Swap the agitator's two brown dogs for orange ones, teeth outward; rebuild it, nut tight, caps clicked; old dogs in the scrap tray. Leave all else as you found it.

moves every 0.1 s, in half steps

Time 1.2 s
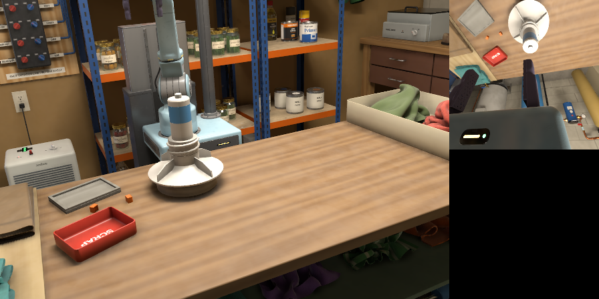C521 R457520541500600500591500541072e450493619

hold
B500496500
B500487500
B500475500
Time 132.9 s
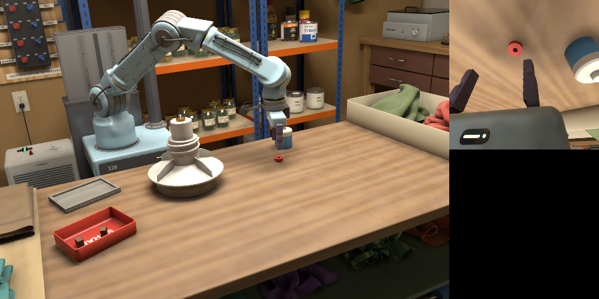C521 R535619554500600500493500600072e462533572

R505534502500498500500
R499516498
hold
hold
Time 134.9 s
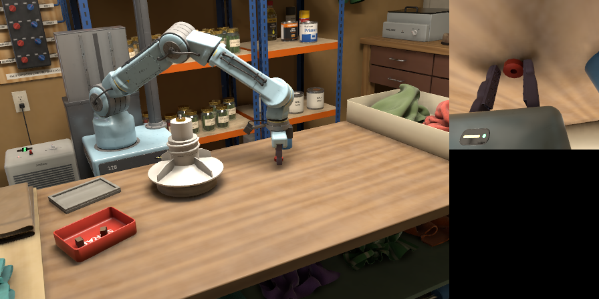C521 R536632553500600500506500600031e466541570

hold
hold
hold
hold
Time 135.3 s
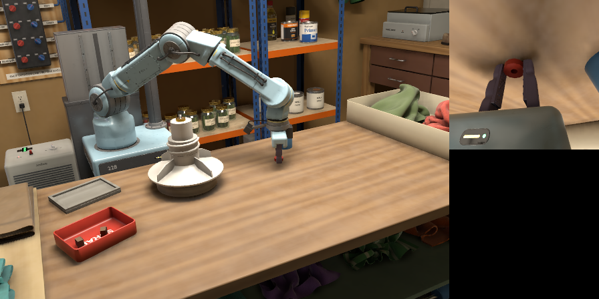C521 R536632553500600500506500600026e466541570

R500494500
R500482500
R489466494499496498500
R470452487499490498500
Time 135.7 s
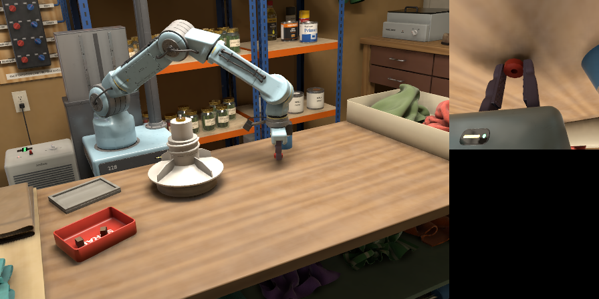C521 R535628552500600500504500600026e465538571

R448438477500474500500
R432432469501456502500
R423430464501444502500
R415428461500436500500e413444475
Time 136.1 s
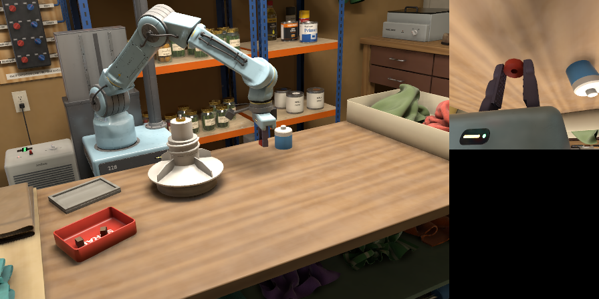C521 R521614546500600500475500597026e451526568

R412428460500434500500
R412428460501434502500
R415430461501432502500
R415432461500432500500
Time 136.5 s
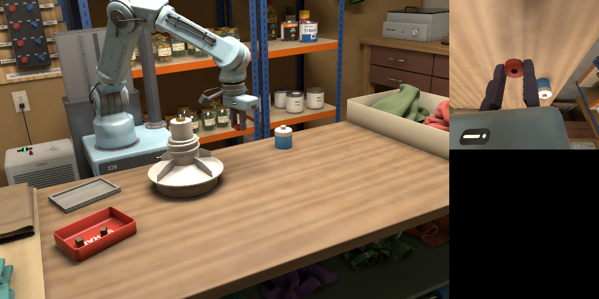C521 R502598537500600500430500572026e431515565

R412432458500432500500
R412432460501434502500
R412434458501434502500
R412438458500436500500
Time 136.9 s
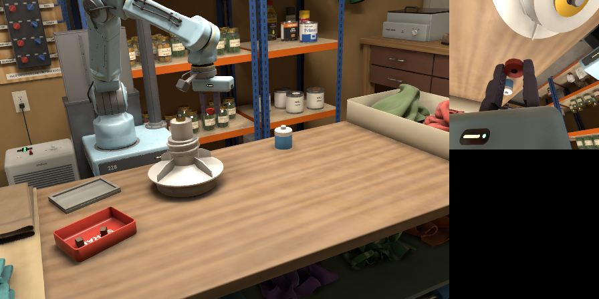C521 R483582528500600500404500529026e414507567

R420446463500446500500
R431456467501462502500
R448470475501478502500
R464484483
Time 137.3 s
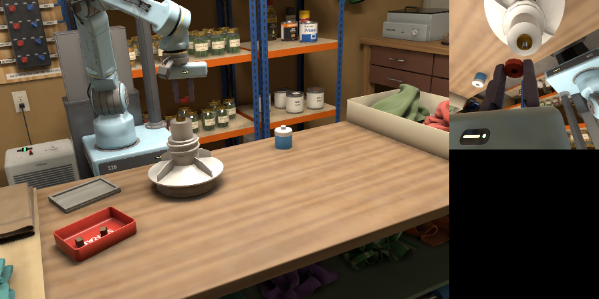C521 R467573520500600500400500499026e404503569

R481492491500498500500
hold
hold
hold
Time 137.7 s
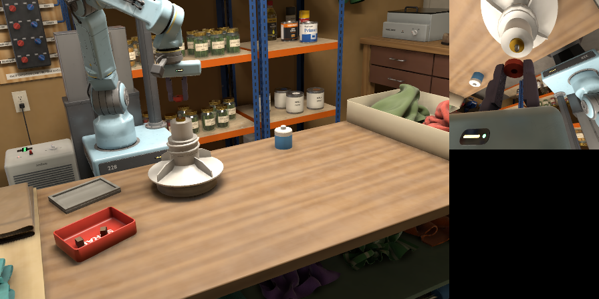C521 R465572519500600500400500498026e403503570

hold
R500514500
R498530501
R498538501
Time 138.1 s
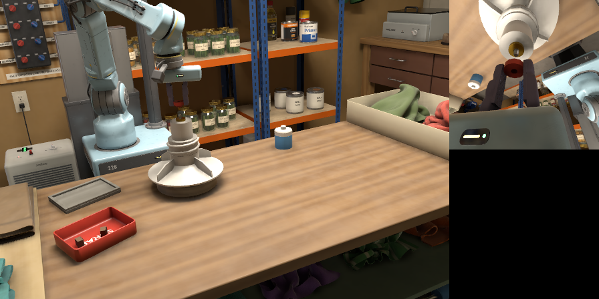C521 R465576519500600500400500498026e403504569

R500538500
R500530500
R500518500
hold
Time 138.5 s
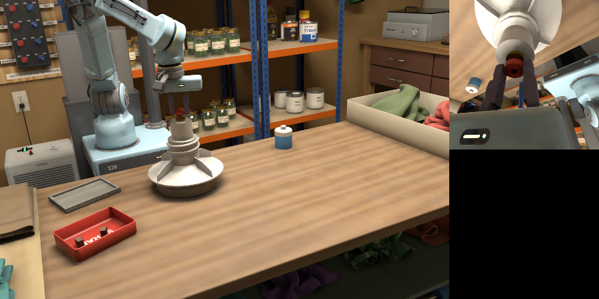C521 R465581519500600500400500498026e403505567

hold
R500500500
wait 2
R500504500
R500508500500508500500
R500506504500544500500
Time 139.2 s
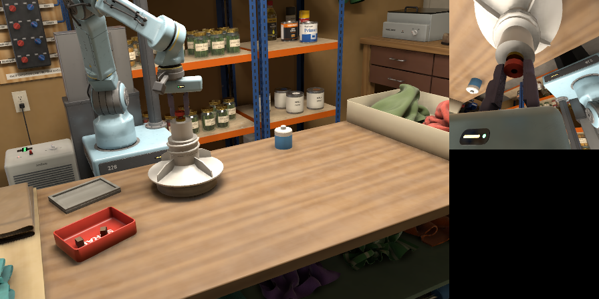C521 R465582519500600500400500500026e403505567

R501506508500584500500
R504506509500602500500e514494518
R506506508500604500500e514494516
R508504508500604500500
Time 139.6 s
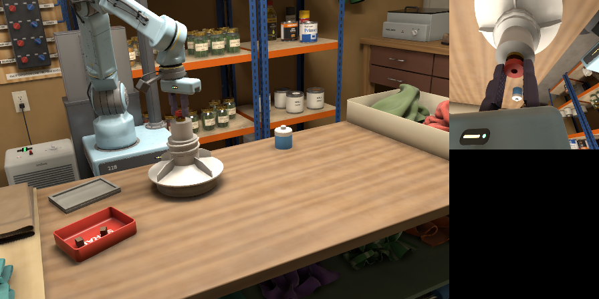C521 R466582522500600500424500564026e406503571

R509504505500602500500
R511504504500604500500
R510504502500604500500
R511504500500602500500
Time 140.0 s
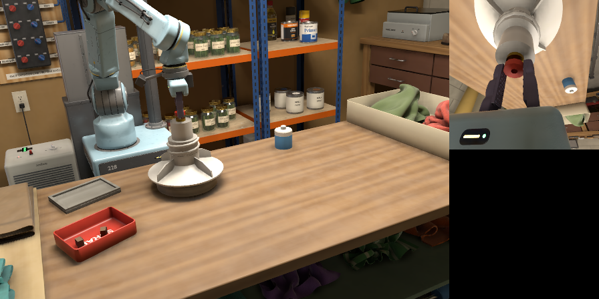C521 R468582523500600500489500599026e411502574

R510504498500606500500
R511504495500608500500
R510504493500608500500
R508504492500608500500
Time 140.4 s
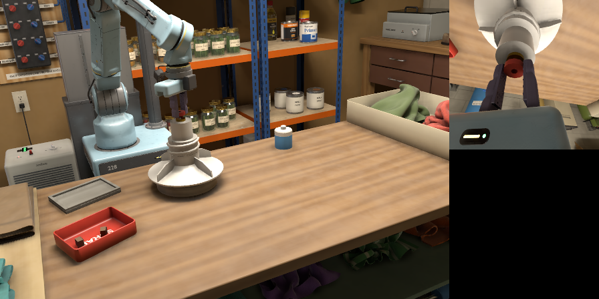C521 R470582522500600500564500577026e416502577

R507504490500608500500
R504504489502608499500
R501502488502608499500
R501502487502612499500
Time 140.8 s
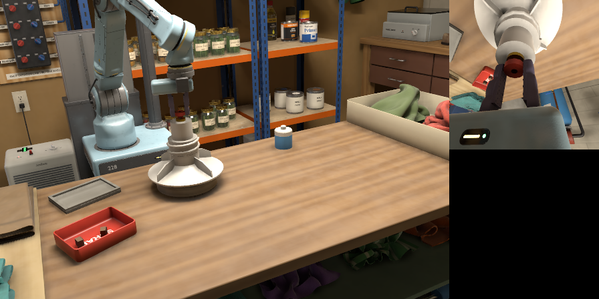C521 R471582520500600500600500505026e420503578

R497502488499612498500
R495502489500610500500
R493502490502612499500
R492502491499612498500
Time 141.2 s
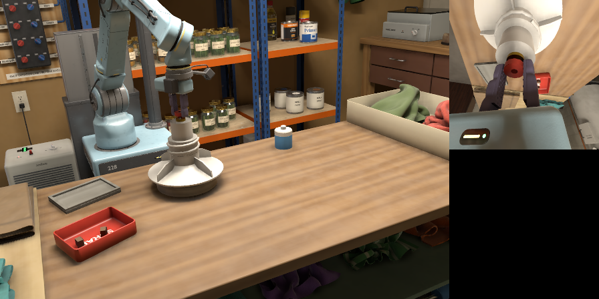C521 R470582517500600500570500429026e424503579

R490502493500612500500
R489502496502612499500
R488502499499612498500
R487502501500612500500e507498512
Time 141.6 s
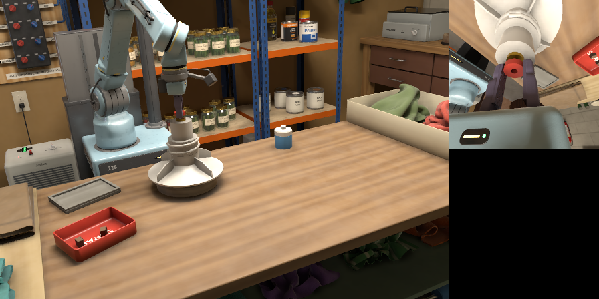C521 R468582516500600500493500400025e428503582

R488502503502610499500
R491502504502600499500
R495502502500564500500
hold
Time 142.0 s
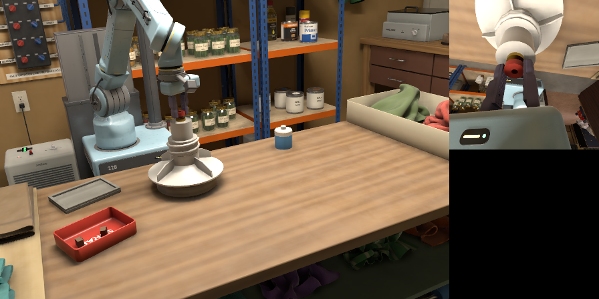C521 R466582517500600500431500428025e429503585

R499502498500504500500
hold
R500500500
hold
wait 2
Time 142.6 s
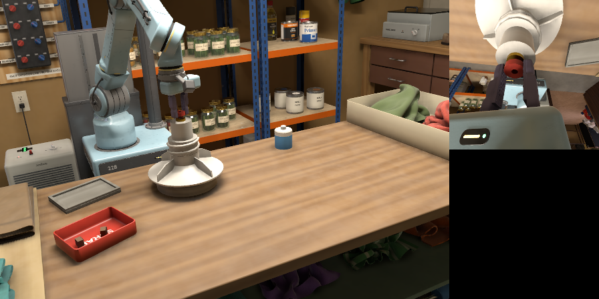C521 R466582517500600500429500429025e429503585

R500500500500500500510
hold
hold
hold
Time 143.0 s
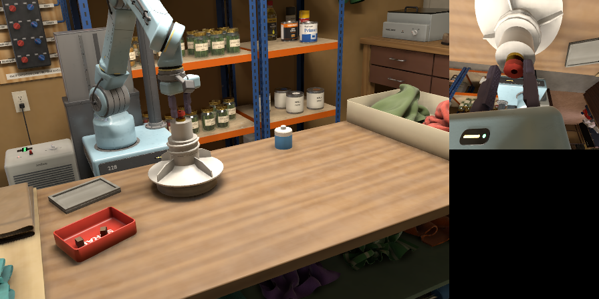C521 R466582517500600500429500430035e429503585

R500500500500498500500
R502500495500466500500
R506502489500424500500
R509502490500400500500
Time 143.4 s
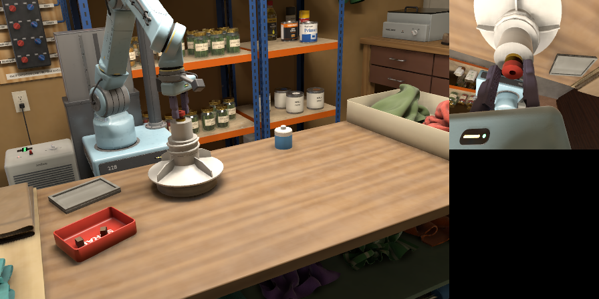C521 R467583516500600500460500408035e429503583

R513500494498392501500
R514500498498390501500
R516500502500390500500
R515500504500386500500
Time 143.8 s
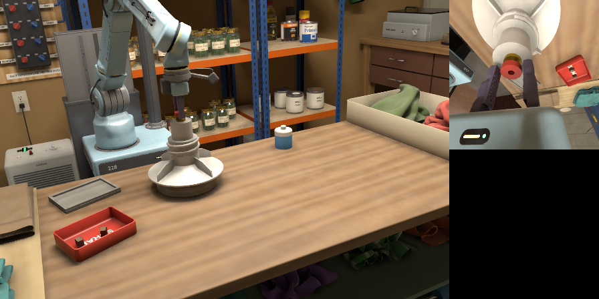C521 R470583516500600500542500409035e426504580

R513500510500388500500
R509500511500390500500
R508500514500386500500
R506500515498390501500
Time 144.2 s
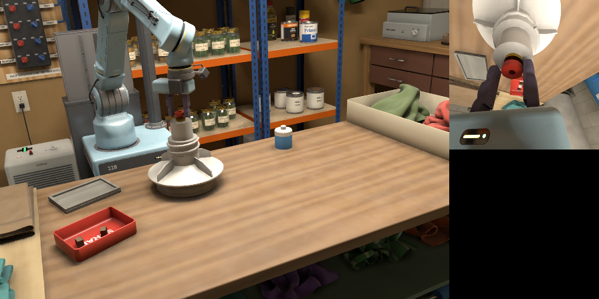C521 R472583518500600500596500472035e423503578

R502500514498392501500
R498500516500392500500
R496500515500394500500
R495500513498392501500e474496492
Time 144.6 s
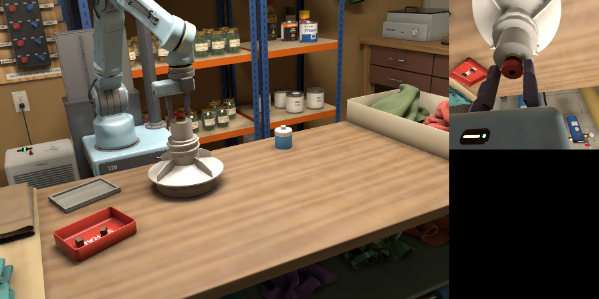C521 R471583521500600500585500552035e419502577

R490500513498392501500
R489502509500394500500
R488500507501396502500
R486500504501396502500
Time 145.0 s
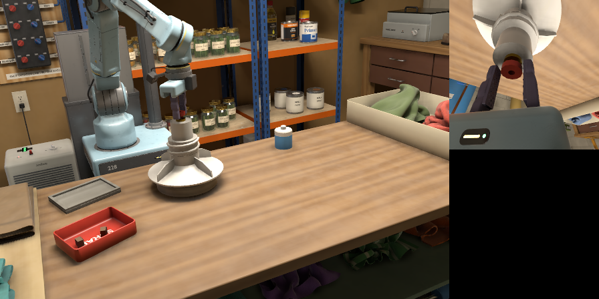C521 R469583523500600500521500598035e413502576

R485500500500398500500
R484500498500398500500
R485500496500398500500
R489502494500396500500
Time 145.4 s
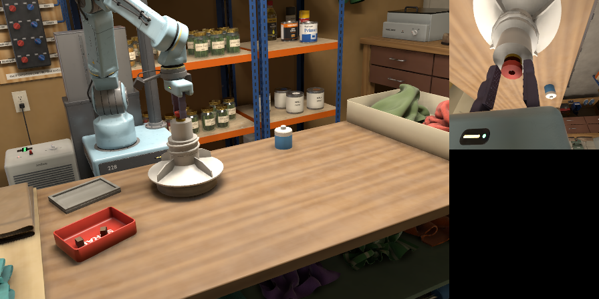C521 R466583523500600500447500585035e408502574

R492502491500398500500
R494500487500398500500
R497500488500418500500
R498500495500460500500
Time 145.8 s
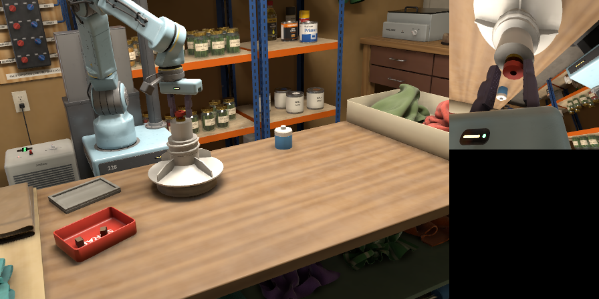C521 R465583521500600500406500534035e405504570

R499500498500490500500
hold
hold
R503500501500506500480
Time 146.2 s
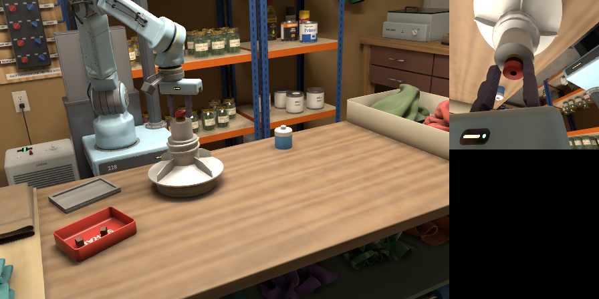C521 R465583520500600500406500533035e405504569

R503500503500518500500
R504500505500546500500
R508500508500576500500
R510500507500594500500e513496514
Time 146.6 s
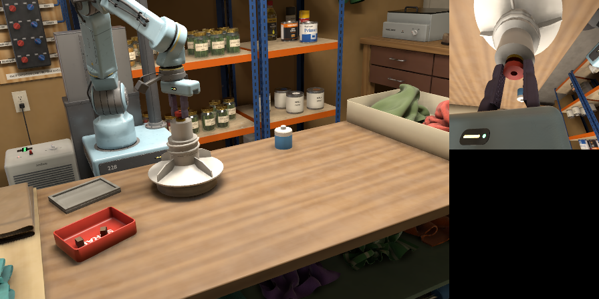C521 R465583522500600500428500570027e407503571

R510500507499600498500
R511498506499602498500
R512498503500604500500
R513498501500604500500
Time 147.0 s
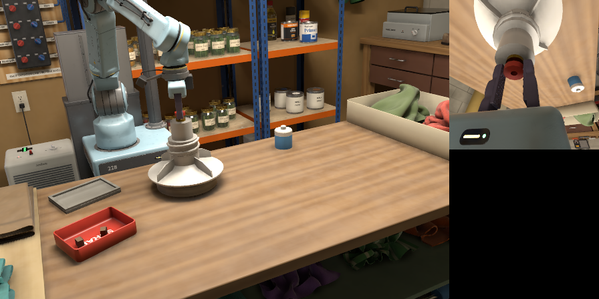C521 R468583523500600500498500600027e411502574

R514498496499604498500
R513498494499602498500
R512498493500604500500
R509498492500602500500
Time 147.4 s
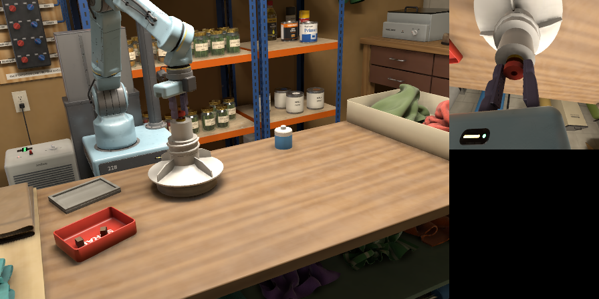C521 R470583522500600500569500572027e416502576

R508498488499604498500
R505498487499608498500
R503498486500608500500
R500498485500610500500
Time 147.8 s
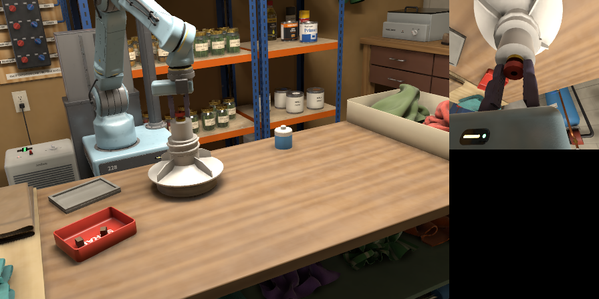C521 R471583520500600500600500499027e420503578

R498498486499608498500
R494498487499608498500
R493498488500608500500
R489498490499608498500
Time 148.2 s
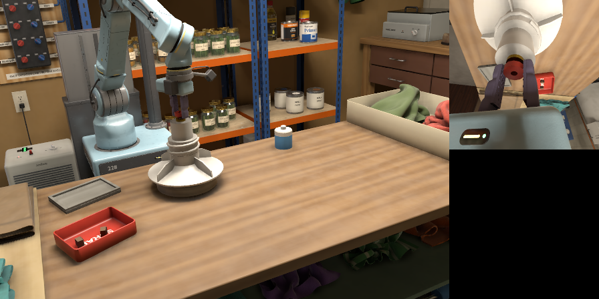C521 R470583517499600500566500425027e424503579

R488498492499606498500
R487498495502608499500
R486498497500606500500
R487498499500606500500
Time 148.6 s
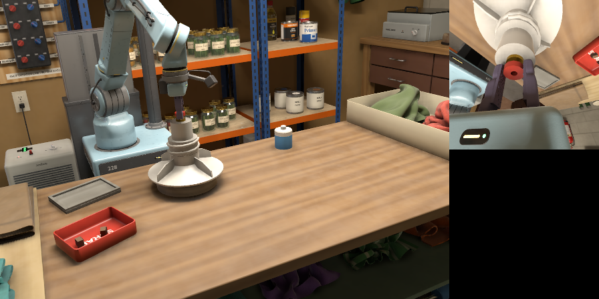C521 R468583516499600500491500400027e428503582

R486498502502610499500e506496513
R487498506500608500500e504494514
R491498504500584500500e506496513
R495498502502540499500e503500507
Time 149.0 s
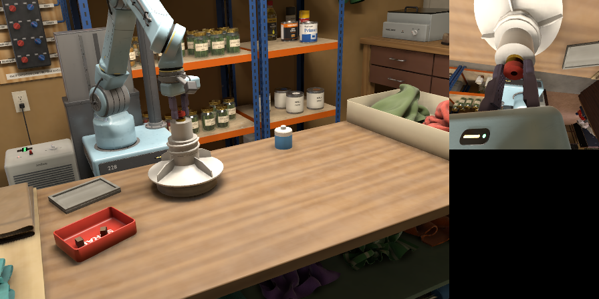C521 R466583517499600500430500428027e429503585

R498498501
hold
R498498501499500498500
hold
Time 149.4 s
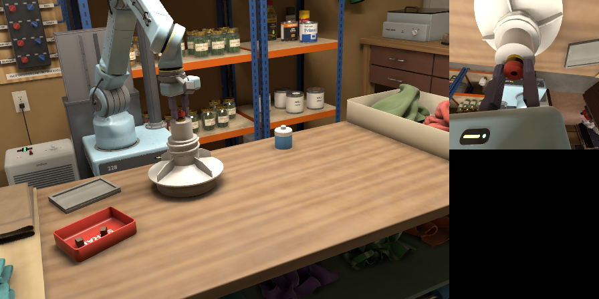C521 R466583517500600499429499429027e429503585

hold
R500500500500500500500
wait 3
R500500500500500500510
R500500500500500500508
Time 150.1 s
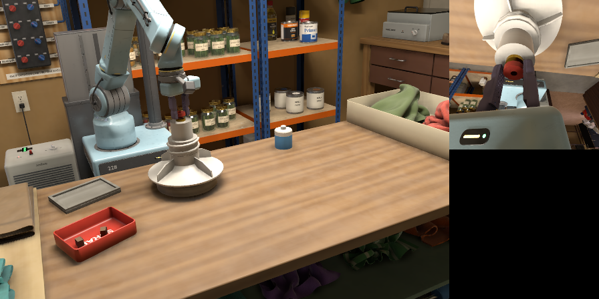C521 R466583517500600499429499429033e430503585

hold
hold
R502500499500484500500
R504498494500446500500
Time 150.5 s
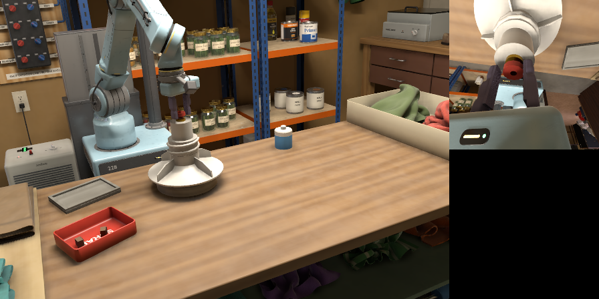C521 R466583517500600499437499422035e429503585

R507498490500416500500
R509500492500400500500
R514500496500392500500
R515500500500390500500
